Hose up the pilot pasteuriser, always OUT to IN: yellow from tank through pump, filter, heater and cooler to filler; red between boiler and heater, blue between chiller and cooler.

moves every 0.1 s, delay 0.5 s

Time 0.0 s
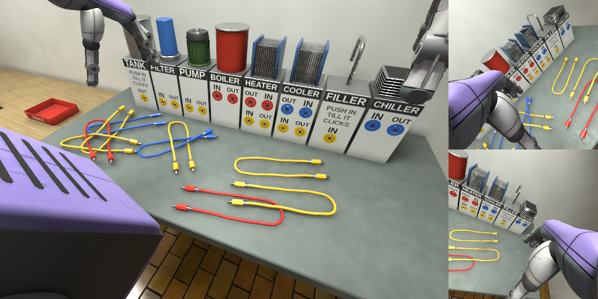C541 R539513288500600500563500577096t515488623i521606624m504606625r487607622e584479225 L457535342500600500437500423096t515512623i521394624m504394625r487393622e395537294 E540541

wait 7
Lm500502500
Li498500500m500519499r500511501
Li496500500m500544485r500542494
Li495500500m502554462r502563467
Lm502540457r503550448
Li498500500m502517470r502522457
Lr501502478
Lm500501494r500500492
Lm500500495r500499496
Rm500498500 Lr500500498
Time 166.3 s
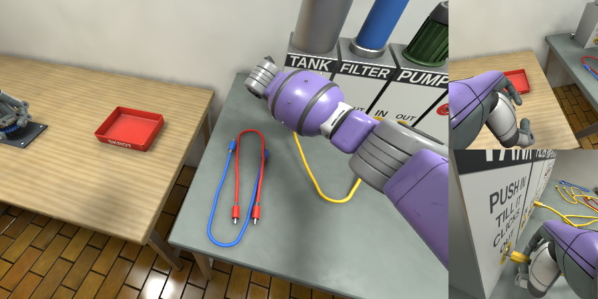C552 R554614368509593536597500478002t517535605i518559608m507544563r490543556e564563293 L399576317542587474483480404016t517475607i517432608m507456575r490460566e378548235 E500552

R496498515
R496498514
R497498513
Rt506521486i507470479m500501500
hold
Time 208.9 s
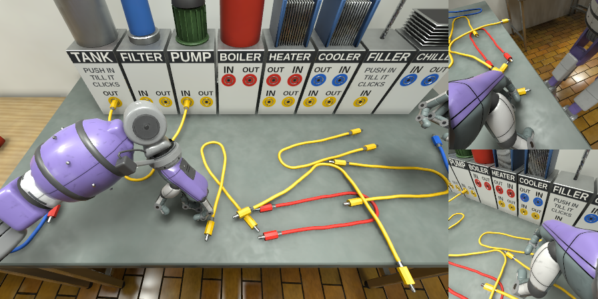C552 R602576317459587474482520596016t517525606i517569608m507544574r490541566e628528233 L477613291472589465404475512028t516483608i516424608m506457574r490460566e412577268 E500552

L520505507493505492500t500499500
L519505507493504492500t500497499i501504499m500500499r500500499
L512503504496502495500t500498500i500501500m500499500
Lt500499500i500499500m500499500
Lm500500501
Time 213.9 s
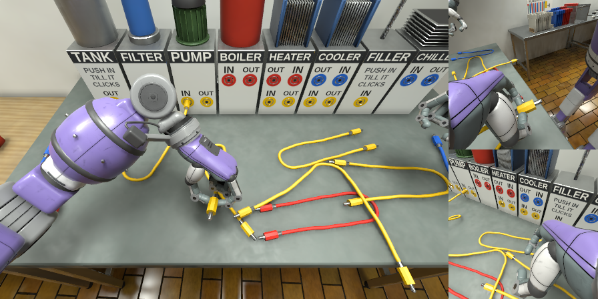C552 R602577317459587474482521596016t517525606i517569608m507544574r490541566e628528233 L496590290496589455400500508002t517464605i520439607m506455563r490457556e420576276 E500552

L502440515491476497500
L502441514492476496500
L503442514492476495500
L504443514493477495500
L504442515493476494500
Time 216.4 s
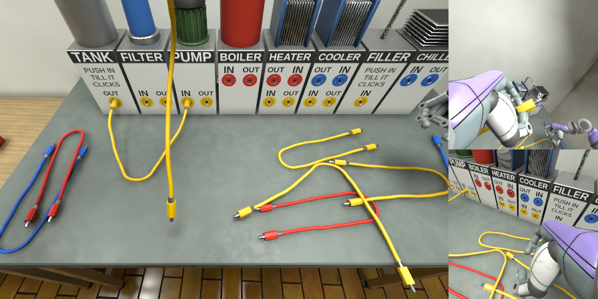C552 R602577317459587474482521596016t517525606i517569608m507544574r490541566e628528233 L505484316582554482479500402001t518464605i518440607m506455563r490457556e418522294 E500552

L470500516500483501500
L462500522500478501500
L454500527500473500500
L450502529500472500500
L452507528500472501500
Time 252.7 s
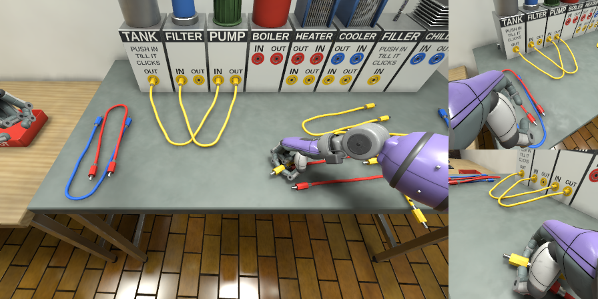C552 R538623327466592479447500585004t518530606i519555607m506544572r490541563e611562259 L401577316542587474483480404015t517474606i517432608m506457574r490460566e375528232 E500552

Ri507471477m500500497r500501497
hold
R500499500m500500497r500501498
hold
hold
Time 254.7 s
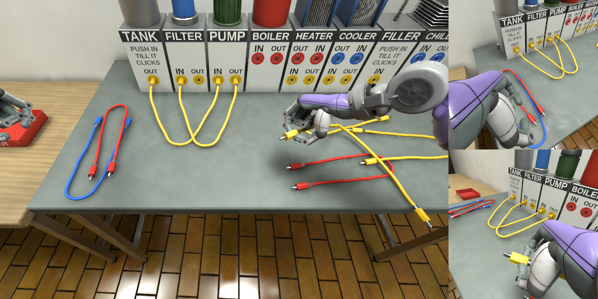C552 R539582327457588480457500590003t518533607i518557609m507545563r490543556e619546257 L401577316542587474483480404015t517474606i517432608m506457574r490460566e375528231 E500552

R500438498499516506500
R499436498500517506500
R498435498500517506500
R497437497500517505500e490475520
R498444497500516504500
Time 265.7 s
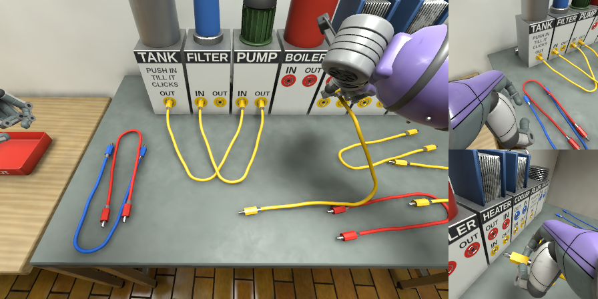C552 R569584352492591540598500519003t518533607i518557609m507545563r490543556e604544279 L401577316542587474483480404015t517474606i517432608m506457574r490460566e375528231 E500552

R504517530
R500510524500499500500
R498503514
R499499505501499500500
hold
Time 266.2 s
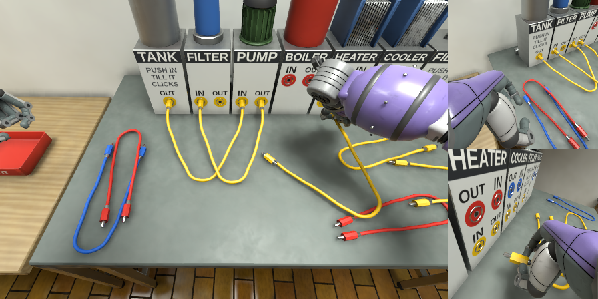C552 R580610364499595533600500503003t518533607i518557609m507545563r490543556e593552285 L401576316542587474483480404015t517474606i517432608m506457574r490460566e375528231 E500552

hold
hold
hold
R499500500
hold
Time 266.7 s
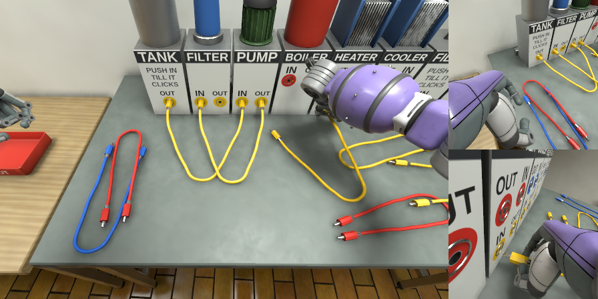C552 R581614372499595532600500504003t518533607i518557609m507545563r490543556e587553289 L401576316542587474483480404015t517474606i517432608m506457574r490460566e375528231 E500552

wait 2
R500499503505502500500
R501499505509504500500
R501500505507503500500
R501500506
R500500506
R500499506
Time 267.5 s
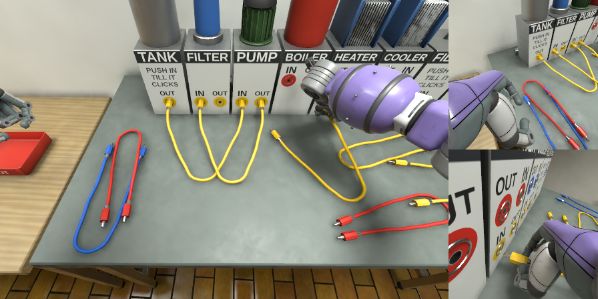C552 R581614373499594535600500503003t518533607i518557609m507545563r490543556e587554288 L401576316542587474483480404015t517474606i517432608m506457574r490460566e375528231 E500552

hold
hold
hold
R498500504
R497500507
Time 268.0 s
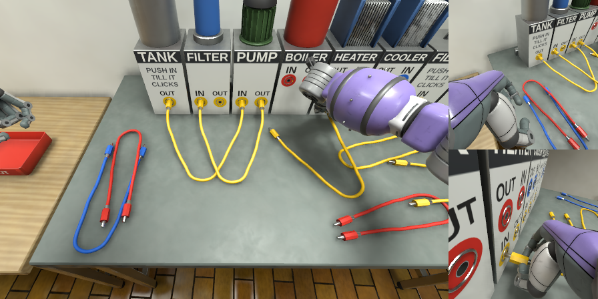C552 R581614376500591541600500500003t517533607i518558609m507545563r490543556e586554289 L401576316542587474483480404015t517474606i517432608m506457574r490460566e375528231 E500552

R496499509
R494498511
R493499510
R492498512
R491498514
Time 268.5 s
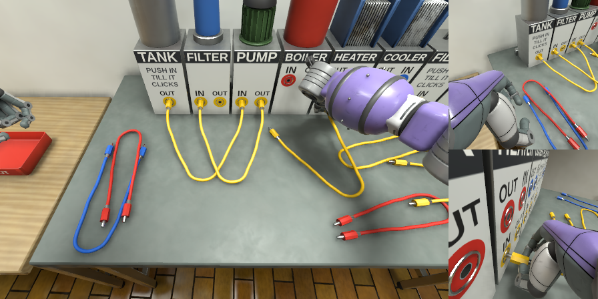C552 R581614377501591541600499500002t517534606i518558609m507545563r490543556e585554290 L401576316542587474483480404015t517474606i517432608m506457574r490460566e375528232 E500552

R490497515
hold
hold
R492497510
hold
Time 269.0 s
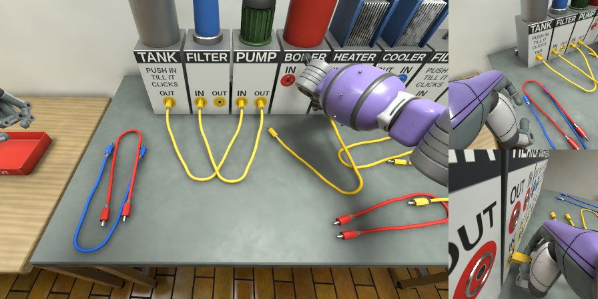C552 R580614379501591540600499498001t515536604i518560609m507545563r490543556e581555292 L401576316542587475483480403015t517474606i517432608m506457574r490460566e375528232 E500552

hold
R497498505
R502499500
R503499498
R503499497
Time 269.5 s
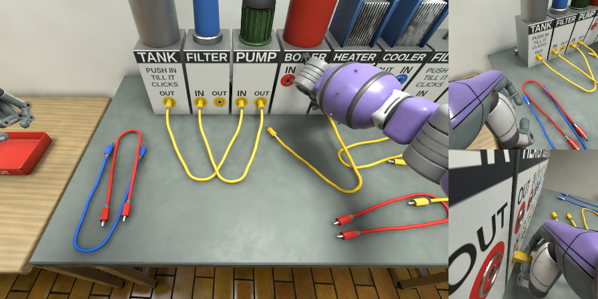C552 R579614380501591541600499498001t515537603i518561609m507545563r490543556e579555293 L401576316542587475483480403015t517474606i517432608m506457574r490460566e375528232 E500552

R502499498499500500500
R502499498
hold
hold
R500499499t501512494i503482491
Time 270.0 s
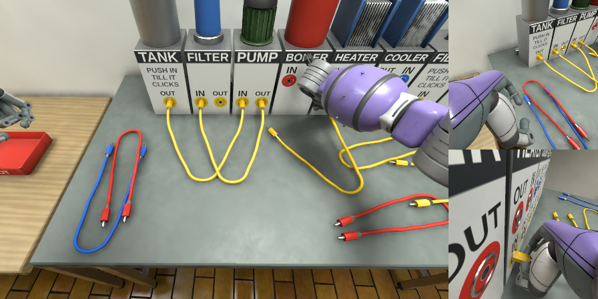C552 R581614378500591541600500500001t517536604i518560609m507545563r490543556e583555290 L401577316542587474483480404015t517474606i517432608m506457574r490460566e375528231 E500552

R499499500t500501500i500499500
R499500501t500499500i500501500
Rt500499499i499501499
Rt501498500i500501499
R500499499t501497500i500502499
R500494496t500491502i499508498m500499504r500499504e506494499
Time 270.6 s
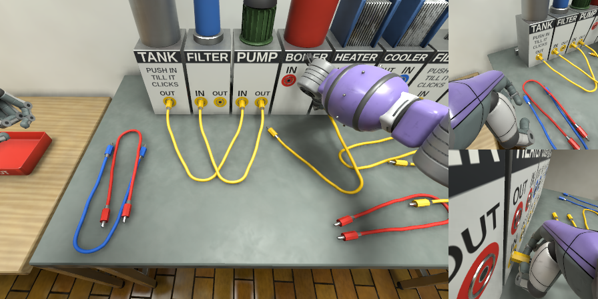C552 R580614379500591541600500500003t517535605i519560611m507545563r490543556e582555291 L401577316542587474483480404015t517474606i517432608m506457574r490460566e375528231 E500552

R499488492i499508497m500498507r500498506
R497479486t499495500i499504498m500498507r500498507
R494473479500499500500t500499500m500500506r500499505
R485467471501495500500i500498501m500501504r500499504
R474467463502491500500i500499500m500501503r500500502
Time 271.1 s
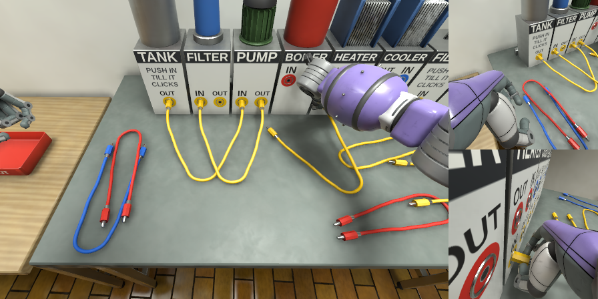C552 R580613378500591541600500500010t517530606i518566609m507544564r490542557e583554291 L401577316542587474483480404015t517474606i517432608m506457574r490460566e375528231 E500552

R463480462504484501500i500499500e524494483
R454496465505479501500e518499485
R450514471505476502500e510508489
R451527480505476502500e503515492
R459534489504479502500e497517495
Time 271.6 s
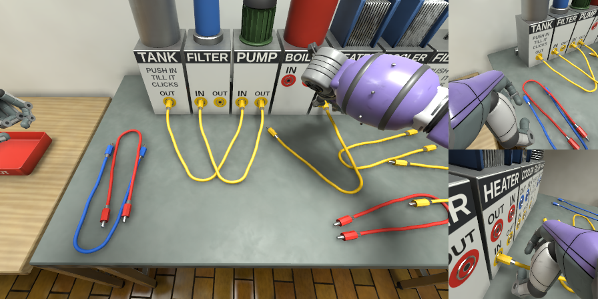C552 R573598365497590542600500507016t517525606i517569608m507543573r490540565e596549284 L401577316542587474483480404015t517474606i517432608m506457574r490460566e375528231 E500552

R469534496503484502500e493516498
R480532501502492502500e491515500
R488526504501497501500
R495514503
hold
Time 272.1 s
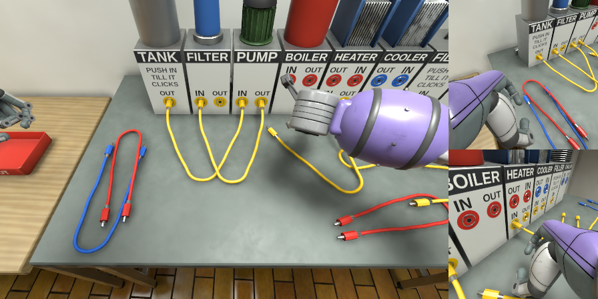C552 R548606352477586546589499546016t517525606i517569608m507544574r490540566e600554279 L401576316542587474483480404015t517474606i517432608m506457574r490460566e375528231 E500552

hold
hold
hold
R497505507502497502500
R495510513505494504500
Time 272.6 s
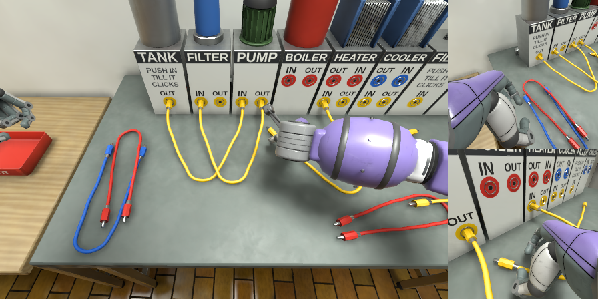C552 R542617353472585545585500552016t517525606i517569608m507544574r490540566e596559280 L401577316542587474483480404015t517474606i517432608m506457574r490460566e375528231 E500552

R494513514506492504500
R494512513506493504500
R495512509504496503500
R497510505
R499509503
R500507502
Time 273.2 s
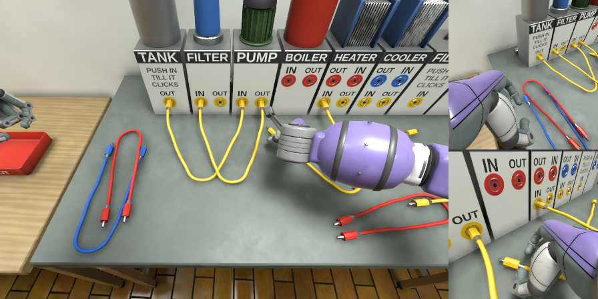C552 R540620357465581548581500559016t517525606i517569608m507544574r490540566e596561279 L401577316542587474483480404015t517474606i517432608m506457574r490460566e375528231 E500552

Rm500500501r500500502
hold
Rr500500503
Rm499500501
Rt500503500i500497500
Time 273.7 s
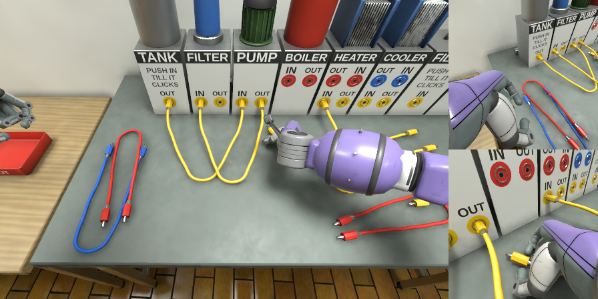C552 R539625360462578549579500561016t517525606i517569608m507544574r490540564e594564279 L401577316542587474483480404015t517474606i517432608m506457574r490460566e375528232 E500552

Rt501505500i501495500m500500501r500500502
hold
Rt500503500i500495500
Ri500495500
Rt500501500i501495500
Rt500502500i501495500
Rt500504500i500501500
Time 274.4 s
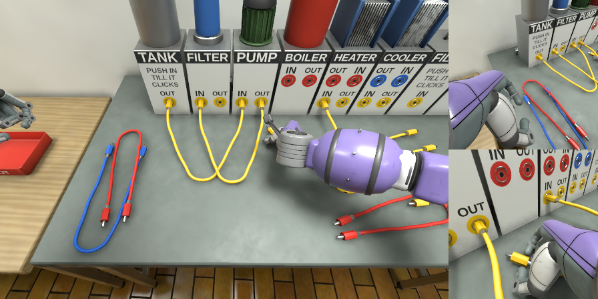C552 R539625360462579549579500561011t517529607i518565608m506543574r490540564e594564279 L401577316542587474483480404015t517474606i517432608m506457574r490460566e375528232 E500552

Rt501510496i502490495m500500499r500501500
Rt503520489i504481488m500500497r500501498
Rt504526482i506474481r500500497
Rm500500497r500500497
Rt503526482m500500497r500500497
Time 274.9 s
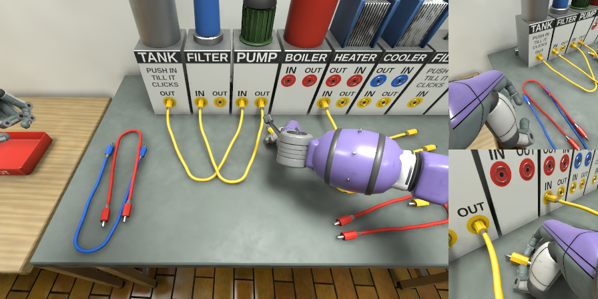C552 R539625360462579549579500561005t517531607i518560608m506543574r490540564e594564279 L401577316542587474483480404015t517474606i517432608m506457574r490460566e375528232 E500552

Rm500500497
Ri506474480m500500497r500501497
hold
Rt503526482m500500497r500501497
R500501499
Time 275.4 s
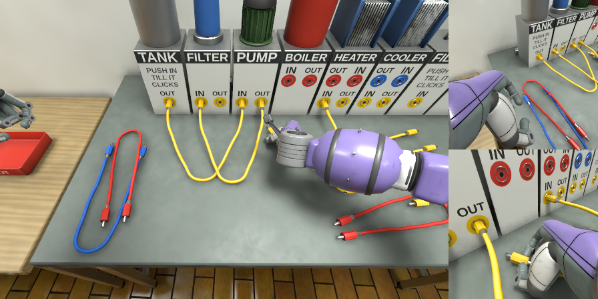C552 R539625360462579549579500561003t518534606i518560608m506544570r490541562e594564279 L401577316542587474483480404015t517474606i517432608m506457574r490460566e375528231 E500552

R500496499i506473480m500500497r500501498e502495502
R500488500
R500478501499501499500t503524483i506474481m500501498r500501499
R500471501497503498500t503520487i505477485m500501498r500501498
R498469501492509495500t502516490i504481488m500501498
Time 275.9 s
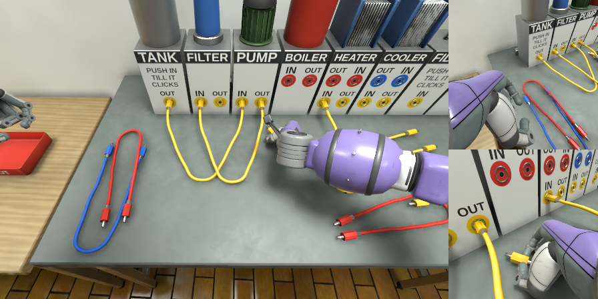C552 R539625360462578549579500562002t518534606i518560609m506544566r490542558e594564279 L401577316542587474483480404015t517474606i517432608m506457574r490460566e375528232 E500552

R497470501488513492500m500501499e480483523
R497476502485515491500t503519488i505479486e472484527
R498484502484515492500t503522486i505477484r500500501e470488524
R498486500487512494500t503524484i506475482m500500501
R498484500492508496500t503526482i506474479
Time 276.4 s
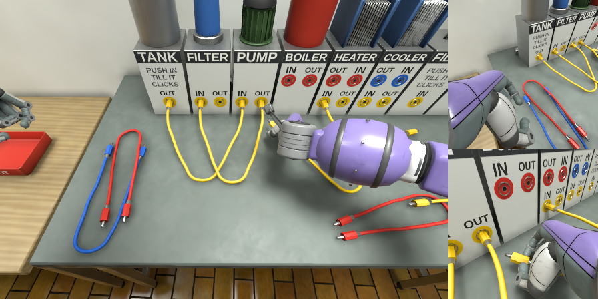C552 R539615360465581548581500559003t518534606i518560609m506545562r490544555e594559282 L401576316542587474483480404015t517474606i517432608m506457574r490460566e375528231 E500552

R499490500496504498500
hold
hold
hold
hold
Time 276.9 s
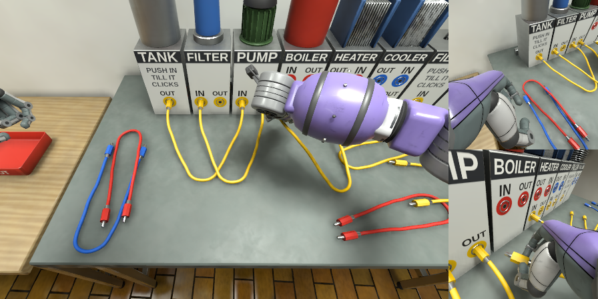C552 R539604360487594532593500537003t518534606i518559609m506545562r490544555e582552292 L401577316542587474483480404015t517474606i517432608m506457574r490460566e375528231 E500552

hold
B500504500
B501510500
B503517500
B504524500
B505529500
Rt503524484i505475482 B505532499
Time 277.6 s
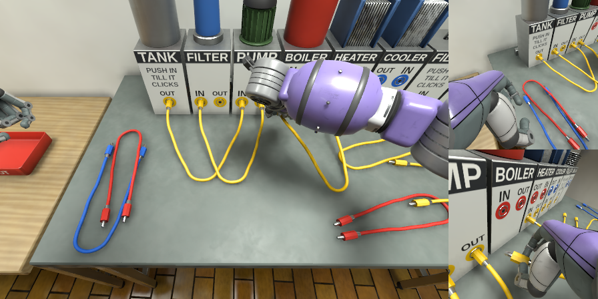C552 R538603360488594531594500535003t518534606i518559609m506545563r490544555e580552293 L401576316542587474483480404015t517474606i517432608m506457574r490460566e375528231 E500552

Rt503520487i505478485m500500499r500500499 B505534499
Rt502516491i503482489m500501498r500501498 B505534500
Rt502512493i503486492r500500499 B505533500
R500500500499501500500m500499500 B505531500
Rt502513493m500499501r500500501 B504528500
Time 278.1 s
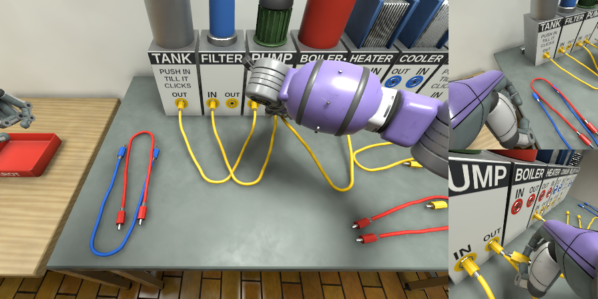C552 R538603360488594531594500535003t517534606i518559609m506545563r490544555e581552293 L401577316542587474483480404015t517474606i517432608m506457574r490460566e375528231 E500552

R500500500500500500500 B503522500
B503517499
B502511500
hold
hold
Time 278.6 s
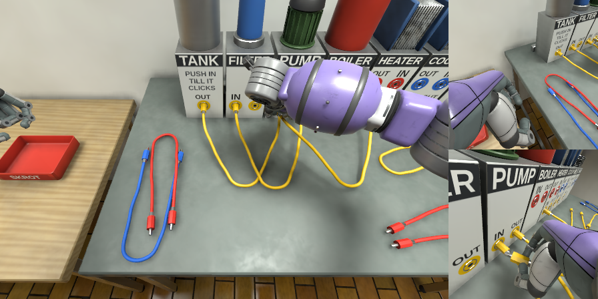C552 R538603360489595530594500534003t517534606i518559609m506545561r490544554e581552293 L401577316542587474483480404015t517474606i517432608m506457574r490460566e376528231 E500552

hold
hold
hold
hold
hold
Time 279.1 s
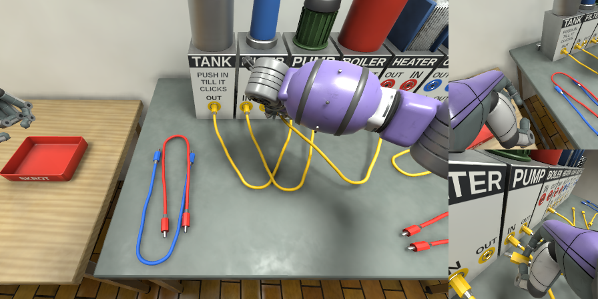C552 R538603360489595530594500535004t517533606i518559609m506545562r490544555e581552293 L401577316542587474483480404015t517474606i517432608m506457574r490460566e376528231 E500552

hold
hold
R498504500500503500500
R495507499500507500500
R492510498500511500500
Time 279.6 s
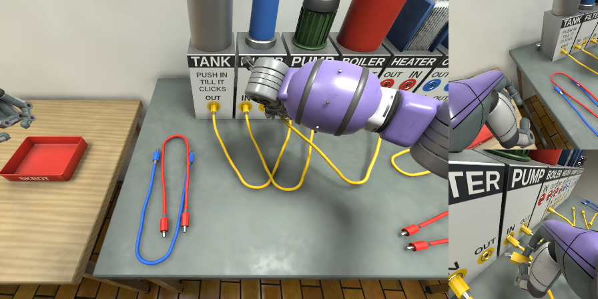C552 R538603360489595530594500535004t517533606i518559609m506545562r490544555e581552293 L401577316542587474483480404015t517474606i517432608m506457574r490460566e375528231 E500552

R491512498500514500500
R490517504500517500500
R490519512500517499500
R493516516500510499500t503515492i503485491m500500501r500499501
R497511516500504500500t503518490i504482489
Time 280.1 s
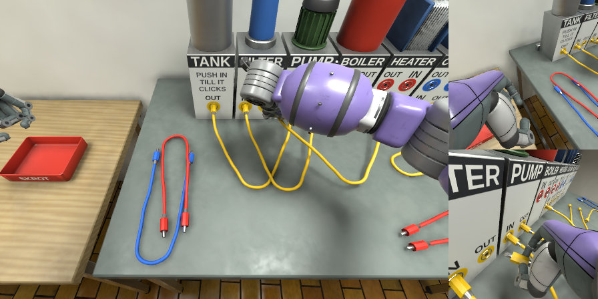C552 R536605360491594531597500526004t517533606i518559609m506545562r490544555e576554294 L401577316542587474483480404015t517474606i517432608m506457574r490460566e375528231 E500552

R500506510t503520488i504480487
Rt504522486i505478485
Rt505525484i506476483
Rt505527481i506474480
R500500501501501500500
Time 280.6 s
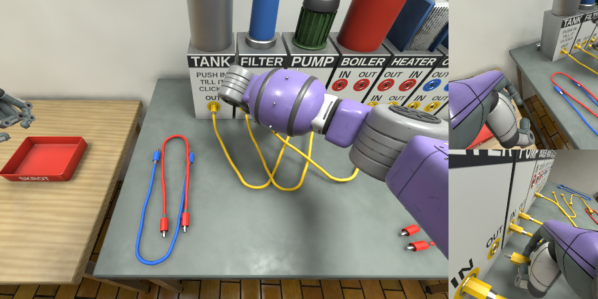C552 R533614366499595532600500504003t517534606i518559609m506545563r490543556e560558296 L401577316542587474483480404015t517474606i517432608m506457574r490460566e376528231 E500552

R500499504502505500500
R500498506503509500500
R500497506502507500500t506525483i506476482r500500499
R500499505t505521486i505479486m500500499r500501499
R500500506t505517489i504482489m500501498r500501498
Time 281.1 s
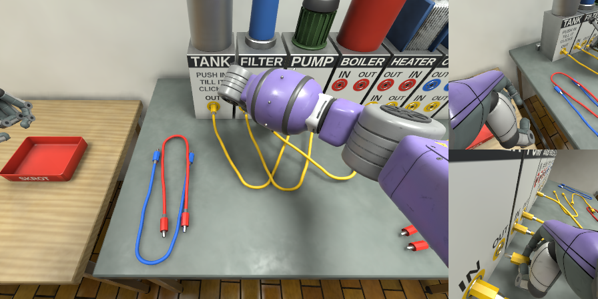C552 R533614367499594533600500504003t516534606i518559608m506545563r490543556e559558297 L401577316542587474483480404015t517474606i517432608m506457574r490460566e375528231 E500552

R500500505t504517490i504483490m500500499r500501499
R500499503t504520487i504481487
Rt505522485i505478485r500500501
Rt506525483i506476483m500500501
Rt506527481i506474480r500499501
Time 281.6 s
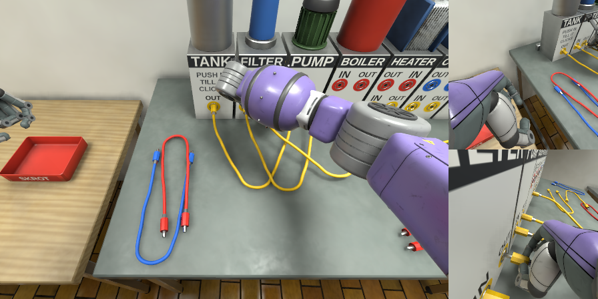C552 R533614370501594535600500495003t517534606i518559609m506546562r490544555e554557297 L401577316542587474483480404015t517474606i517432608m506457574r490460566e375528231 E500552

R500500502
R499500504503499500500
R498500506505498500500
R497499508504497500500
R495499509502498500500
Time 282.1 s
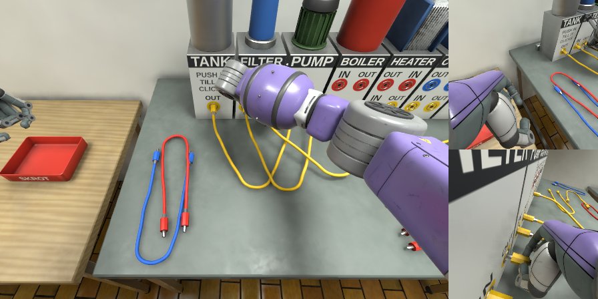C552 R533613370501594535600500496003t516534606i518559609m506545562r490544555e553557298 L401577316542587474483480404015t517474606i517432608m506457574r490460566e375528231 E500552

R493498510
R493497512
R492497514t506525483
R492498514
R492497511
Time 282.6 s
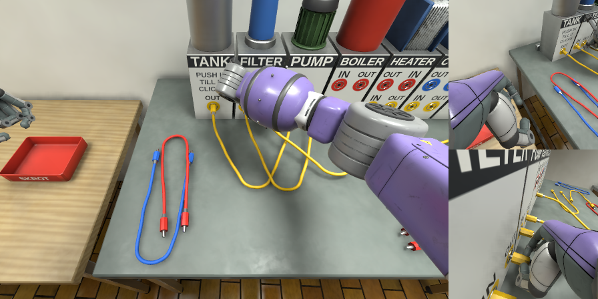C552 R532614372501592540600500498003t516535606i518560609m506545562r490543556e553557298 L401576316542587474483480404015t517474606i517432608m506457574r490460566e375528232 E500552

hold
R493497510501498500500
hold
R494498509
R499499504e505496502
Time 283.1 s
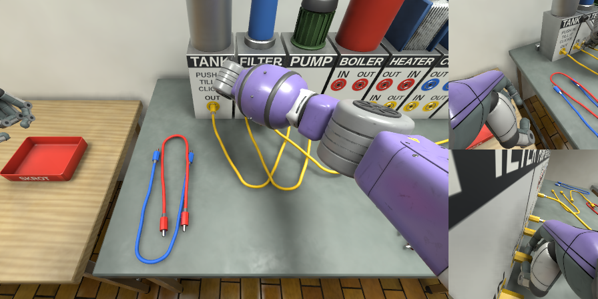C552 R531613375501592540600500497001t514538605i518563609m506545562r490543556e549557299 L401576316542587475483480403015t517474606i517432608m506457574r490460566e375528232 E500552

R504500500e514497501
R505500497e512499499
R504500496499500500500e506501499
hold
hold
hold
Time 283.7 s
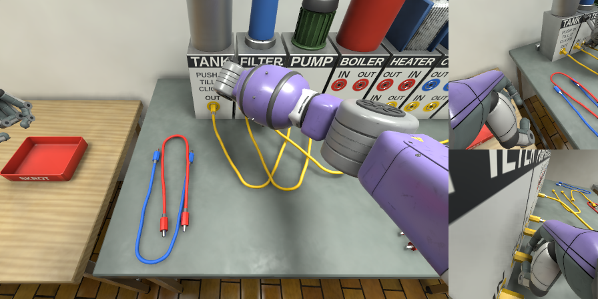C552 R532613374500591541600500498001t515538605i518563609m506545562r490543556e553556298 L401576316542587474483480404015t517474606i517432608m506457574r490460566e375528231 E500552

R501500499t503520487i504478486
R500500500t501507496i501492496
Rt500499500i500501500
R500500500
Rt501499500i500502500
R500499499t501498501i500502500
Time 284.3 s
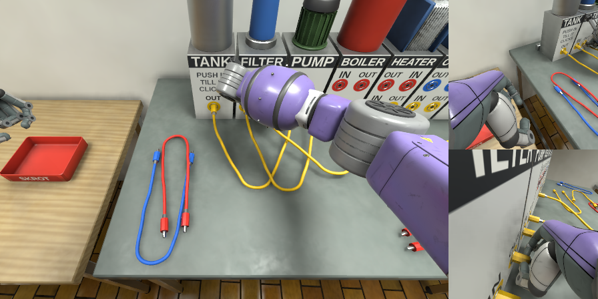C552 R533614373500592540600501499002t516536606i518561609m506545562r490543556e554556298 L401577316542587474483480404015t517474606i517432608m506457574r490460566e375528231 E500552

R500494496t500494501i499505499m500499502r500499502
R501488492t500491501i499507498m500498506r500499505
R504480485t500494501i499504499m500498507r500497506
R508474479500498500500t501497499m500499507r500498506
R516469473500492501500m500500506r500499505
R524468469500484502500e563487486
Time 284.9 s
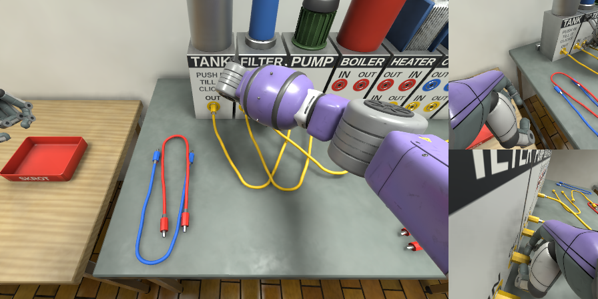C552 R532613373500592540600500498009t516531607i518565609m506545563r490543556e554556298 L401577316542587474483480404015t517474606i517432608m506457574r490460566e375528231 E500552

R530472469499477503500r500500502
R532479472499472503500
R533483475499469504500r500500501
R533487477499468504500
R533489479498467504500m500500501e556478447
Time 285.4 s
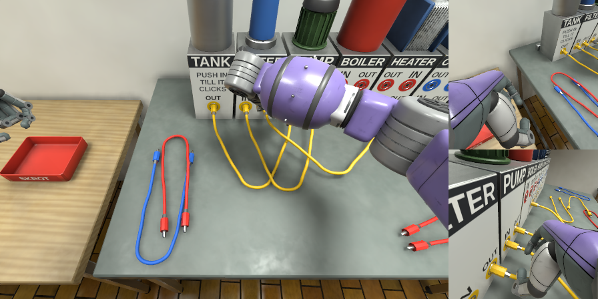C552 R539598361494591541599502511016t517525606i517569608m506543573r490540565e576553294 L401577316542587474483480404015t517474606i517432608m506457574r490460566e376528231 E500552

R532491481498468504500e545477447
R533492481498468504500e538479444
R533492482497469503500e528480450
R535492482497469503500
R536493482497469503500
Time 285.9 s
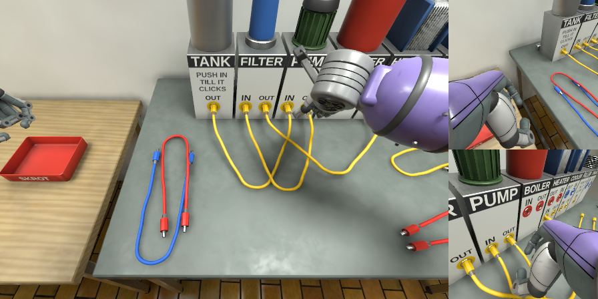C552 R555589347469591529579508561016t517525606i517569608m506543574r490540566e610544272 L401577316542587474483480404015t517474606i517432608m506457574r490460566e375528231 E500552

R538492481497469503500
R540491480497469502500
R543489476497470502500
R546487472497472502500
R542485472498481501500
